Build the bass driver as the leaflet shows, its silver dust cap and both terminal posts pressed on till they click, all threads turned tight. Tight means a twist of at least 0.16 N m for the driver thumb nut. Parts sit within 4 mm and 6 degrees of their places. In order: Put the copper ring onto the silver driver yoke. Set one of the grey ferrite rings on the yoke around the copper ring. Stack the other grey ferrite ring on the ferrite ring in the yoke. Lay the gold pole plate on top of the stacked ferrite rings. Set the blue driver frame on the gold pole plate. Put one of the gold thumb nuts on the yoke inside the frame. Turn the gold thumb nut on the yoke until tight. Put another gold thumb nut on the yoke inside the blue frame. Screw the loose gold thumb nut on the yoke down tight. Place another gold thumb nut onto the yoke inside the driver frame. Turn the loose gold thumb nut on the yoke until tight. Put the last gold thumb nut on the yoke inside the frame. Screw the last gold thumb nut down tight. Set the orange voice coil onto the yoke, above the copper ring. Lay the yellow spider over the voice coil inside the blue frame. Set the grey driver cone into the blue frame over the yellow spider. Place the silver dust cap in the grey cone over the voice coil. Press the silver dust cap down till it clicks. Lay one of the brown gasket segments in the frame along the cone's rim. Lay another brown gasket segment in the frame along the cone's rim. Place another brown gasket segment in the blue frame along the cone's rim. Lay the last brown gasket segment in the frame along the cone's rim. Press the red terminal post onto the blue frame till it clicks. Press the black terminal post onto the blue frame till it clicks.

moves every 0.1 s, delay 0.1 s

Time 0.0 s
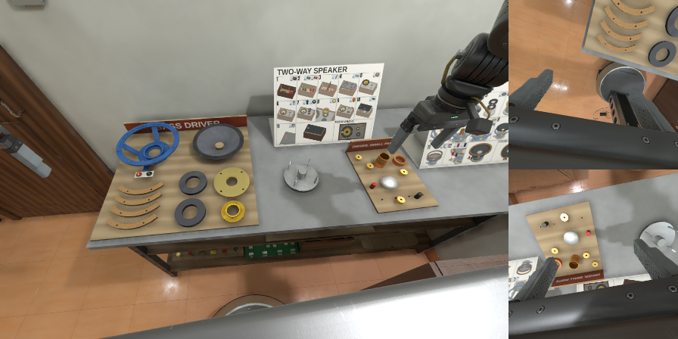C552 R601597342500600500401500486110e631503293 L383583311500600500599500514110e364494255

hold
R500498500 L500498500
R500492500e500492500 L500492500e500492500
R500484500e500484500 L500484500e500484500
R500476500e500477500 L500477500e500477500
R500471499e500474498 L500472499e501474499
R500471500e499473498 L500471499e501474498
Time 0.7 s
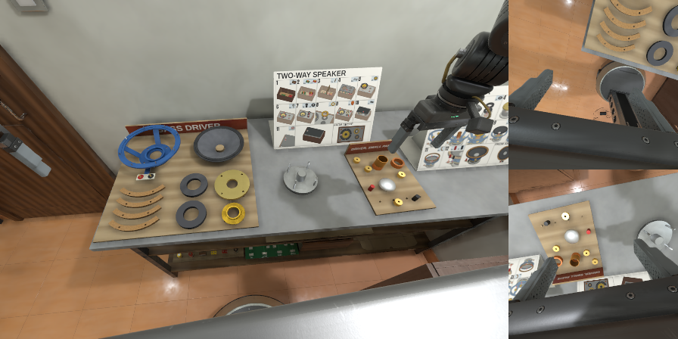C552 R601597342500600500401500486110e631503293 L383583311500600500599500514110e364493255

R500475500e499475499 L500474500e501476499
R500478500e500478500 L500478500e500478500
R500479500e501479500 L500479500e500478501
R500478500e501478500 L500478500e500477500
R500478500e500477500 L500477500e500477500
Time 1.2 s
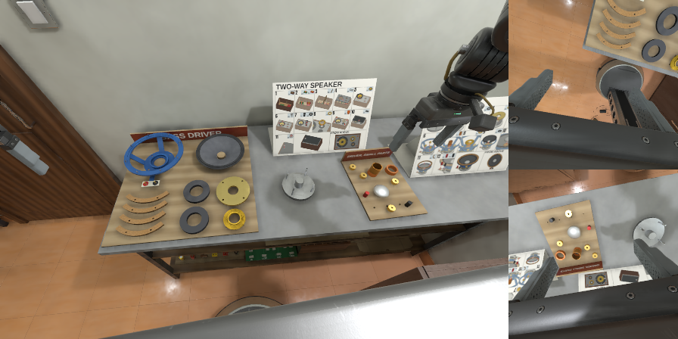C552 R601595342500600500401500486110e631502292 L383582311500600500599500514110e364493254

R500478499e500478500 L500478499e500478500
R500479499e500478500 L500479499e499479500
R500482500e501480502 L500483500e498480502
R500489500e501486503 L500489500e498486502
hold
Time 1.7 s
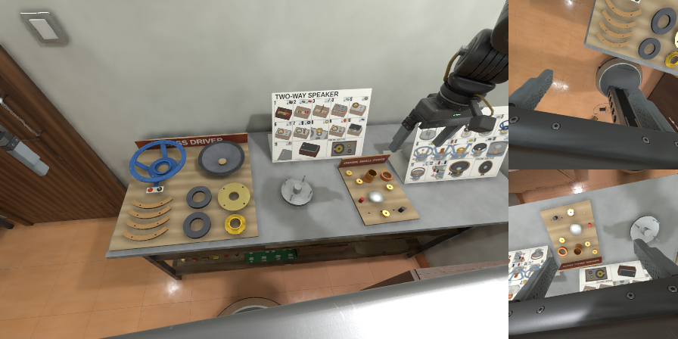C552 R601596342500600500401500486110e631503293 L383582311500600500599500514110e364493255

hold
R500500500
L500499500
hold
B500500499
B500500494
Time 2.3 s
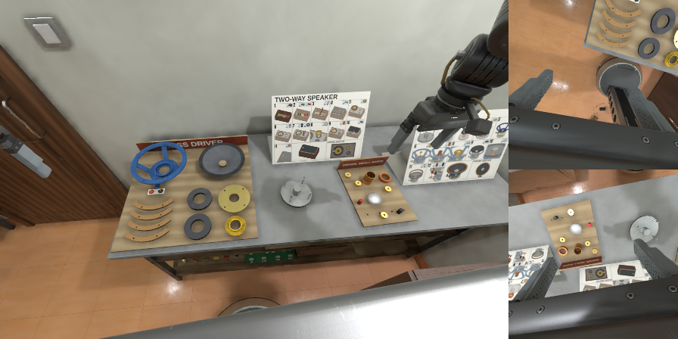C552 R601597342500600500401500486110e631504293 L383584311500600500599500514110e364494255

B500500483
B500500471
R502500499 L502499501 B500500460
B500500450
B500500441
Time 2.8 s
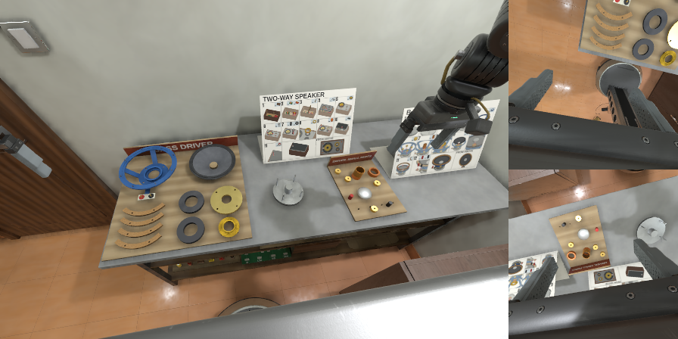C552 R601597342500600500401500486110e632504293 L383584311500600500599500514110e364494255

R502500500 L501500500 B500500433
R501500499 L501500500 B500500428
B500500423
B500500420
L501499500 B500500419
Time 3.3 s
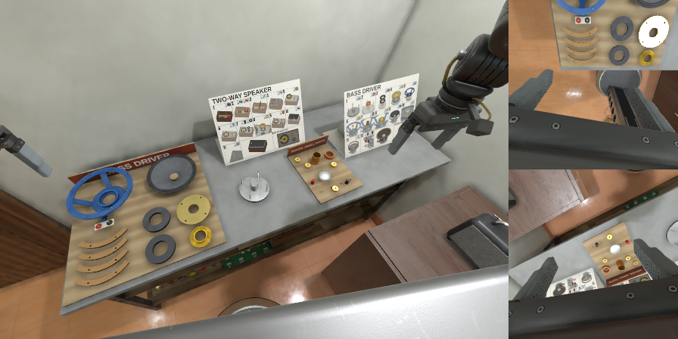C552 R602597341500600500401500486110e632504292 L383584311500600500599500514110e364494255

B500500418
B500500420
B500500423
R500499499 B500500428
L499500499 B500500436
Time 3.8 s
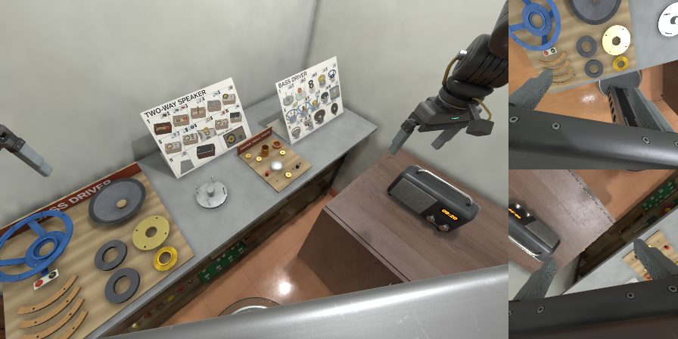C552 R602597341500600500401500486110e631504292 L383583312500600500599500514110e364494255

B500500445
R499499500 B500500454
B500500464
R498500501 L498500499 B500500475
R498500501 B500500486
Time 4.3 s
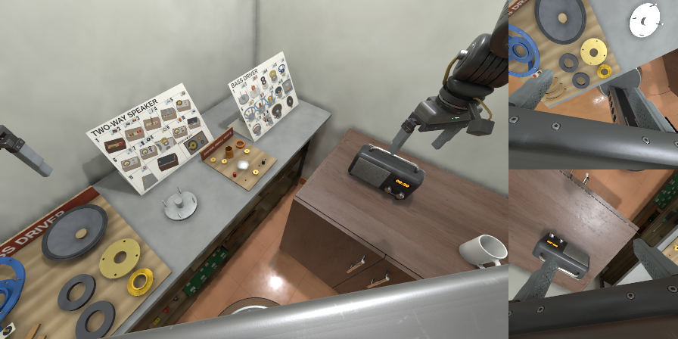C552 R602597341500600500401500486110e631504292 L383583312500600500599500514110e364494255

R498500501 L498500498 B502500500
B508500515
B517500532
R497500503 L498502502 B526501548
L497503504 B533502560
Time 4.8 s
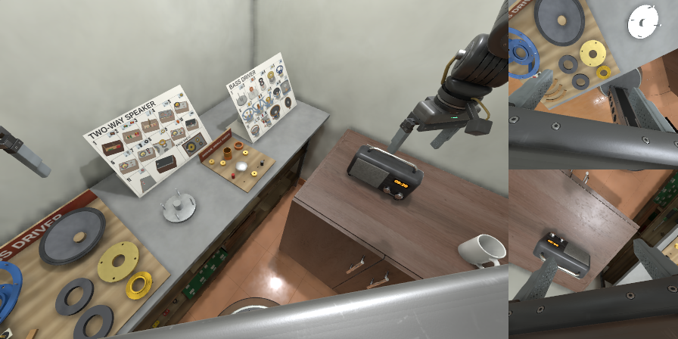C552 R601597342500600500401500486110e631504294 L383583311500600500599500514110e363494256

B538502569
R497500503 L497501501 B540503571
B540503571
B537502566
B532502556
